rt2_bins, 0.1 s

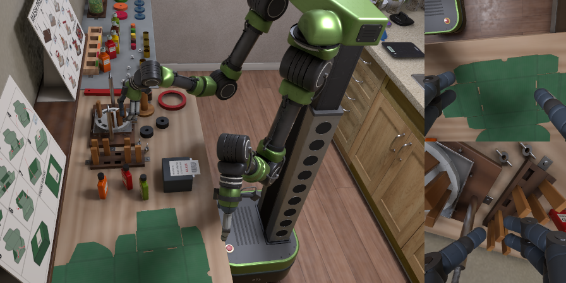R 632 -71 172, 29 20 -94, -58 82 -1, 20, tips 0 -19 145, 12 18 147, -12 18 147. L 341 510 263, 0 0 -100, 17 99 0, 90, tips 0 54 145, 12 -53 147, -12 -53 147. Base. Camera 550 1103 1170, -17 -70 -69, -98 15 9

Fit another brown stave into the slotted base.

0 127 145 124 127 131 104 215 128 128 128 128 128 128 128 128 128 128 128 128 128 128 128 73 128 128 128 128 128 128 128 128 128 128 128 128
